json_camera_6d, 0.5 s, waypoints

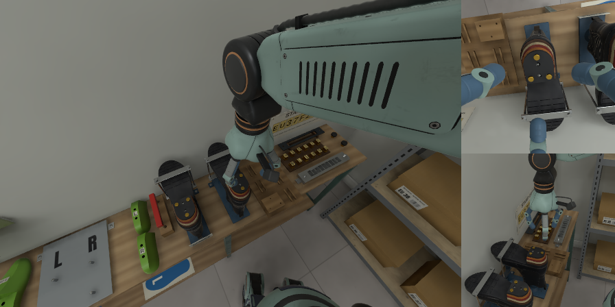R 37 38 429, 0 60 80, -98 -16 12, 69, tips 0 -43 146, 37 21 147, -37 21 147. Base. Camera 1519, 0 -60 -80
{"arm": {"position": [0.037, 0.038, 0.429], "rotation": [-0.194, 0.785, -0.589, -0.981, -0.156, 0.115], "gripper": 0.069, "thumb": [0.000, -0.043, 0.146], "index": [0.037, 0.021, 0.147], "middle": [-0.037, 0.021, 0.147]}, "base": [0.000, 0.000, 0.000]}

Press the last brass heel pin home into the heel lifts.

{"done": true}
